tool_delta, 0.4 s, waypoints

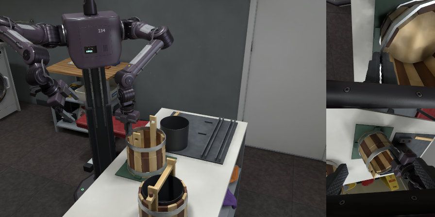R -382 563 1128, 43 82 37, -2 -40 92, 110. L -180 774 1273, -1 100 1, 92 1 -38, 3. Base. Camera 1778, -1 45 89, 100 1 0

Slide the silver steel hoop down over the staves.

R500500499500500500500 L500502502507500500497 B500500500
